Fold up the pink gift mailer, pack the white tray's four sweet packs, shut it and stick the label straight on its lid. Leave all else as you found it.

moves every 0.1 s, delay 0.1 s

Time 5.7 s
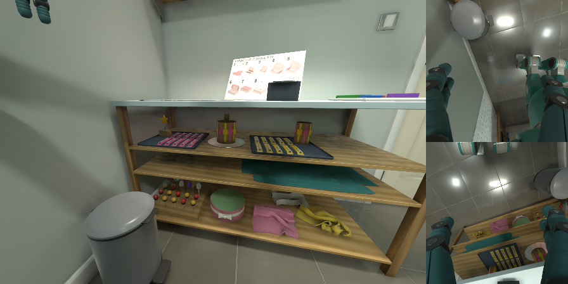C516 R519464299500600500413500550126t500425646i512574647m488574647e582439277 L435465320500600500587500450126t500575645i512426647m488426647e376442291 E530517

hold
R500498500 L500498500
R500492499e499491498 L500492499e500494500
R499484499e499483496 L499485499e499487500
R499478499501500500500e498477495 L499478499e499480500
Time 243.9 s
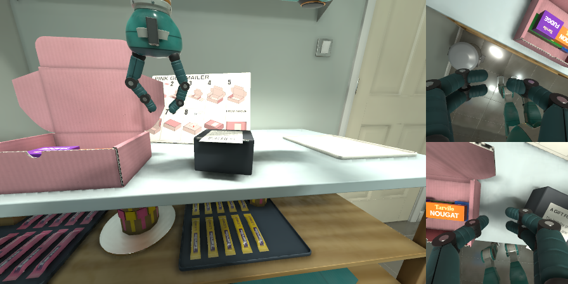C514 R472501330493597523597500526025t500479645i512521647m488521647e548443333 L396488276503599517588490546024t500521630i512480631m488480631e372437195 E472514

B497516490
B496522487
B495527484
B494531482
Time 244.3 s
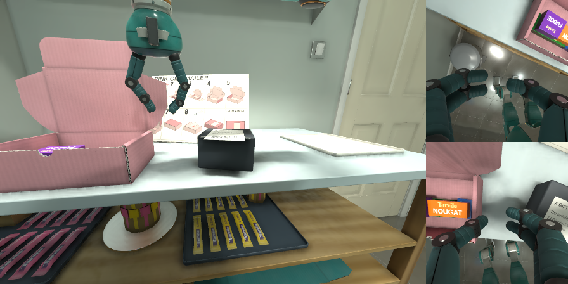C514 R472501330493597523597500526026t500478646i512521646m488521647e548443333 L396488276503599517588490546024t500521630i512480631m488480631e372437195 E472514

B493534480
B493535479
B493535479
B494534480
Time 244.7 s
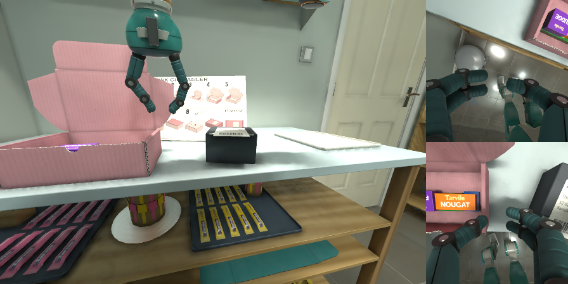C514 R472501330493597524597500526026t500478646i512521646m488521647e548443333 L395488276503598517588490546024t500521630i512480631m488480631e372437195 E472514

B494532481
B495528483
B495523486
B496517490
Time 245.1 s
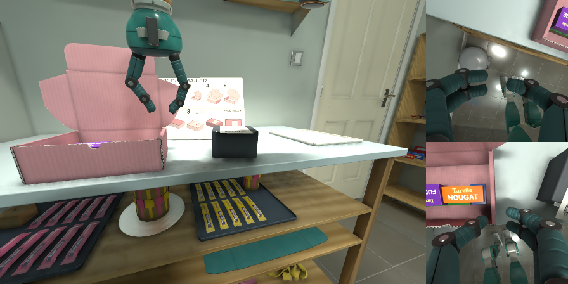C514 R472501330494597524597500526026t500478646i512521646m488521647e548443333 L395488276503598517588489546024t500521630i512480631m488480631e372437195 E472514

B498510494
hold
hold
hold
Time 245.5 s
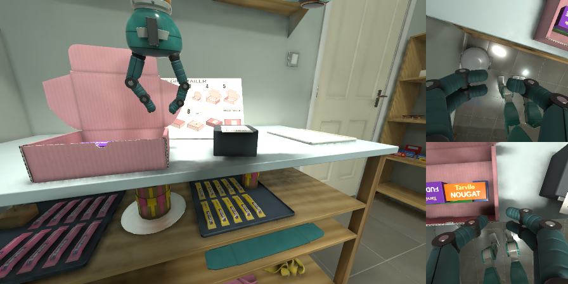C514 R472501330494597524597500526026t500478646i512521646m488521647e548443333 L395488276503598517588489546024t500521630i512480631m488480631e372437195 E472514

hold
hold
hold
hold
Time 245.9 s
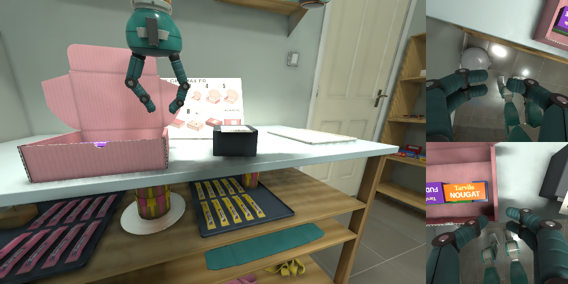C514 R472501330493597523597500526026t500478646i512521646m488521647e548443333 L396488276503598517588490546024t500521630i512480631m488480631e372437195 E472514

E503499
E519492
E545482
E569472
E575470
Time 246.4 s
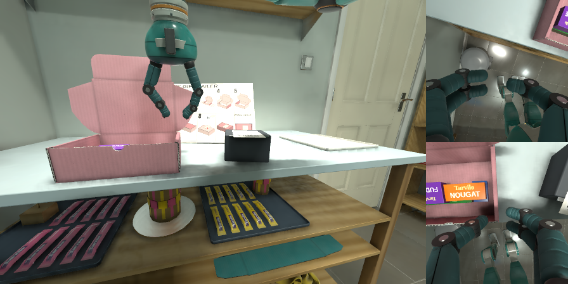C510 R487502333497597524599500511026t500478646i512521646m488521647e563444325 L403490291505598517594490533024t500521630i512480631m488480631e369439214 E480511

E559477
hold
hold
hold
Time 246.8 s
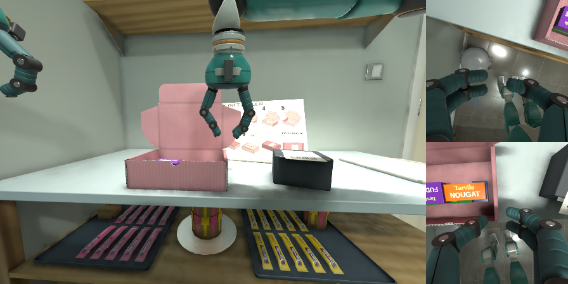C506 R508504333502597524600500491026t500478646i512521646m488521647e580446310 L418491309508598515599490513024t500521630i512480631m488480631e368440240 E492506

hold
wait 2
R500511504
R500521507
R500526508500499500500
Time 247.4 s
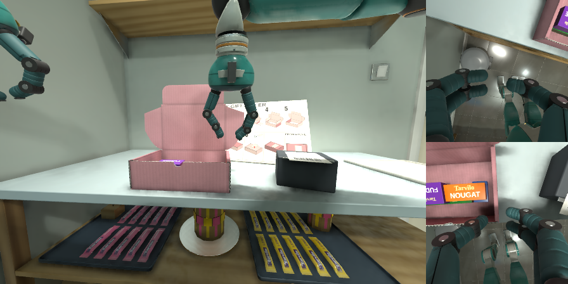C506 R508507334502597524600500491026t500478646i512521646m488521647e581449311 L418491309508598515599490513024t500521630i512480631m488480631e368440241 E492506

R500524508500499500500t500501500m500499500
R500522505
R500521502
R500521500i500499500
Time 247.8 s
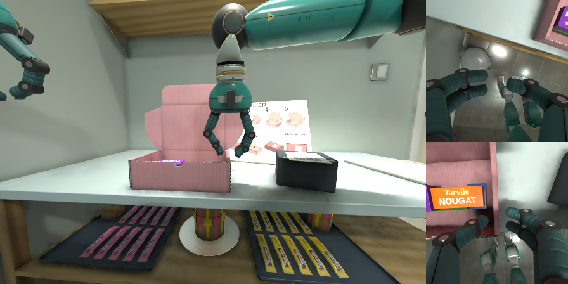C506 R508517337502597524600500491025t500479646i512521646m488520647e580454312 L418491309508598515599490513024t500521630i512480631m488480631e368440241 E492506

R500519500
R500511500
R500504500
hold
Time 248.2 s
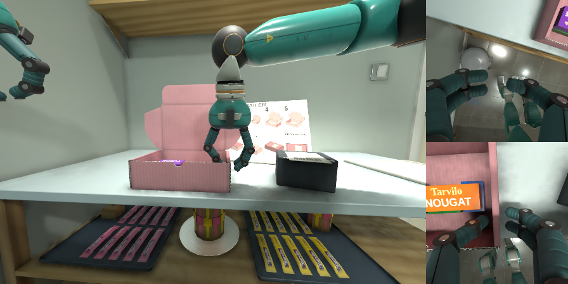C506 R508523337502597524600500492024t500479646i512520646m488520647e580457313 L418491309508598515599490513024t500521630i512480631m488480631e368440241 E492506

Rt500503500i500497500m500497500
Rt500506498i500496499m500496499
R500500500t500503500i500497500m500497500
Rt500507498i500495499m500494499
Rt500501501i500498501m500498501
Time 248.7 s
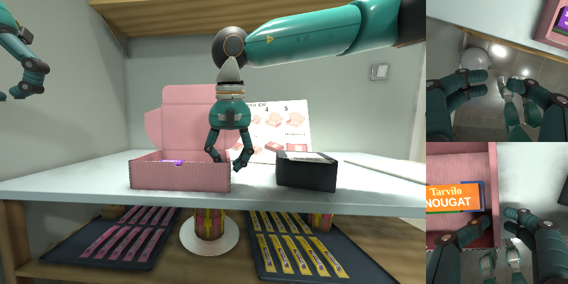C506 R508523337502597524600500491017t500483645i512517646m488517646e580457313 L418491309508598515599490513024t500521630i512480631m488480631e368440241 E492506

Rt500503499i500498499m500498499
Rt500509496i500492497m500492497
Rt500502499i500498499m500497499
Rt500507498i500495499m500494499
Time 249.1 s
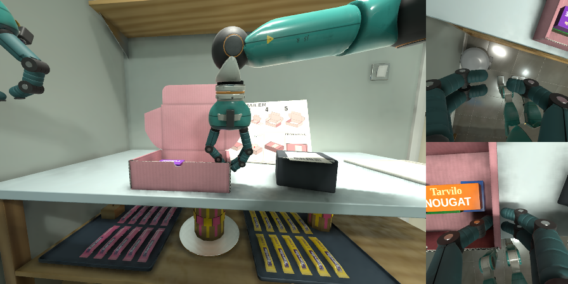C506 R508524337502597524600500491008t500487644i512512645m488512645e580457313 L418491309508598515599490513024t500521630i512480631m488480631e368440241 E492506

R500501500t500513495i500491497m500490497
Rt500519490i500486494m500485493
hold
Rt500518490i500486494m500485493
Rt500518491m500485494
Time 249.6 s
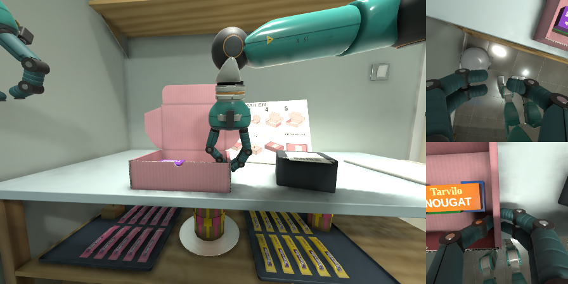C506 R508524337502597524600500491004t500490643i512511645m488510645e580457313 L418491309508598515599490513024t500521630i512480631m488480631e368440241 E492506

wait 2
R502501505500497500500 L505494518496491488500
R503501510500494500500 L511489537492482476500m500501500
R503501513500493500500 L513487546490478471500
R503501512500492500500 L513487545490478471500
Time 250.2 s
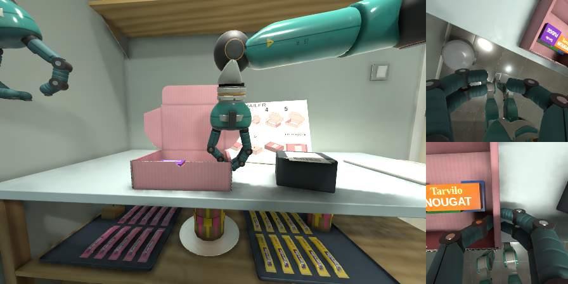C506 R509524340501597524600500498004t500489643i512511645m488510645e581457313 L422487322533594510587466535024t500521629i512480631m488480631e371440249 E492506

R503501511500492500500 L513487543490478471500
R503501511500493500500 L514488543491479471500t500499500i500501500e509506524
R504501512500493500500 L514488544491478471500e509507522
R503501511500493501500 L513489540491479473500
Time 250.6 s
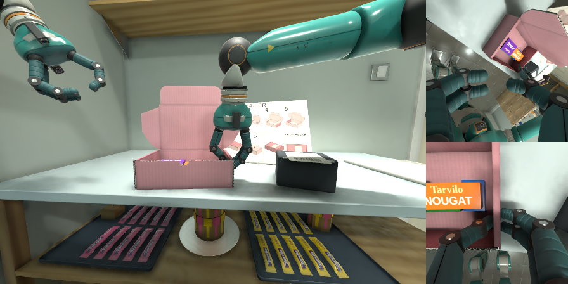C506 R510524344499597524600500508004t500489643i512511645m488510645e582458313 L428482338563577512556445562023t500521629i512480631m488481631e374442257 E492506

R502501507 L507493525495487483500
R501501502500498500500 L502497509
hold
L500500499500500500500
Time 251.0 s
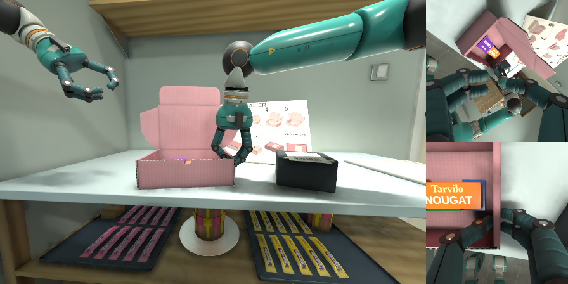C506 R511524347497597524599500513004t500489644i512511645m488510645e584458312 L431479347575564518534441573022t500520629i512481631m488481631e376444263 E492506

L502500501499499499500
L508498510492497493500
L514496519485495487500
L517496523481494484500
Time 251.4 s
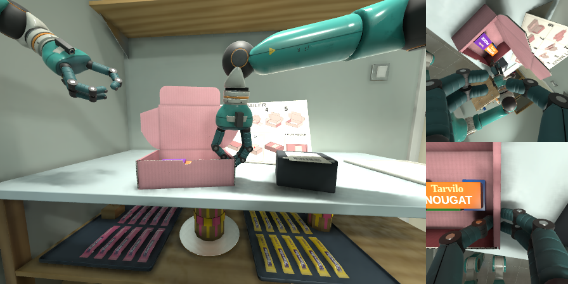C506 R511524347497597524599500513004t500489644i512511645m488510645e584458312 L434478351580558514525447581022t500520629i512481631m488481631e380446269 E492506

L517496523480494484500
L517495523481493484500
L518495523481493484500
L517495522481493483500
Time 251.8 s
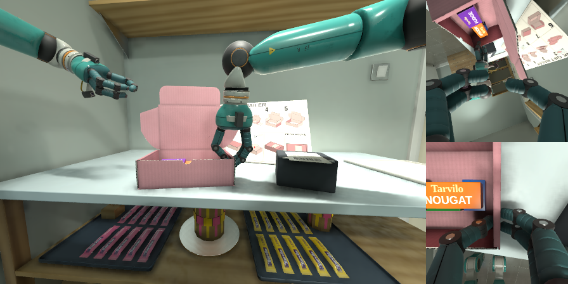C506 R511524347497597524599500513004t500489644i512511645m488510645e584458312 L442475361591541507506469595022t500520629i512481631m488481631e389453282 E492506

L517496522481493483500
L517496522481493484500
L519497520482494485500
L522499514488496490500
